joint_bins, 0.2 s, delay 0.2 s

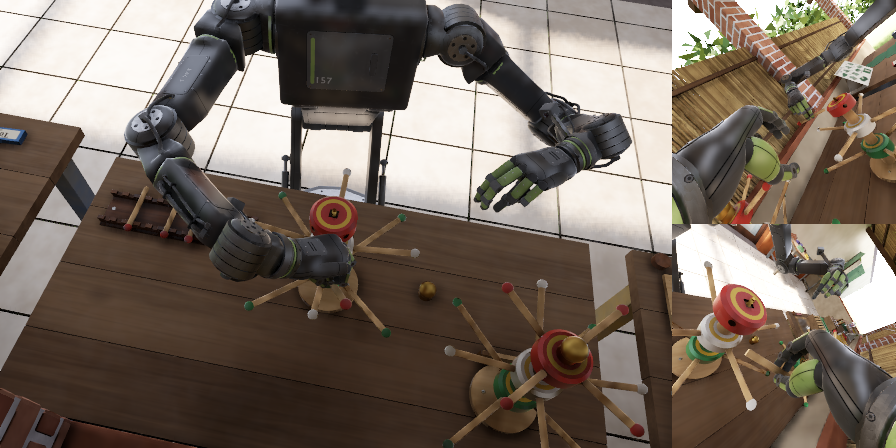R joints 89 21 -74 61 123 -85 -81, 531 -24 309, 9 20 -97, -50 86 13, 7, tips 15 36 124, 24 58 125, 6 59 125, -10 43 55, -22 42 51. L joints 12 53 21 118 114 -68 -39, 406 253 370, 39 -55 -74, -30 68 -67, 48, tips 15 -15 125, 24 -78 125, 6 -78 125, -10 -40 66, -22 -39 59. Torso joints 427. Base. Camera 893 -44 1073, -52 3 -85, -2 100 5

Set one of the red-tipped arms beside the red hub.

127 119 129 126 130 130 126 0 128 128 128 128 128 128 128 128 128 128 128 128 128 128 128 128 128 128 128 128 128 129 127 128 128 128 128 128 128 128 128 128 128 128 128 128 128 128 128 128 128 128
